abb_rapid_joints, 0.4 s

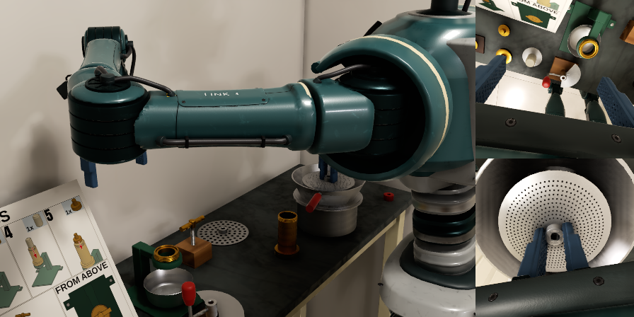R joints 42 75 -65 120 69 -78 -35, 341 -329 137, 0 0 -100, 98 -17 0, 20. L joints 93 48 -86 96 -87 96 -132, 486 238 322, 0 0 -100, 0 -100 0, 110. Torso joints 509. Base. Camera -181 873 680, 51 -78 -36, -84 -55 -1
T_ROB_R: MoveAbsJ [42.0,74.7,-64.6,120.4,69.1,-77.9,-34.8], vmax, fine, tool0;
T_ROB_R: g_MoveTo 20.0;
T_ROB_L: MoveAbsJ [93.0,48.1,-85.8,95.8,-87.3,96.2,-131.9], vmax, fine, tool0;
T_ROB_L: g_MoveTo 110.0;
Set_torso [508.5];
Set_base [0.0,0.0,0.0];

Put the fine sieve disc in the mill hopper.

T_ROB_R: MoveAbsJ [38.2,71.6,-66.9,116.0,64.3,-73.2,-35.0], vmax, fine, tool0;
T_ROB_R: g_MoveTo 0.0;
T_ROB_L: MoveAbsJ [93.0,48.1,-85.8,95.9,-87.3,96.2,-131.9], vmax, fine, tool0;
Set_base [-0.1,-0.1,0.0];
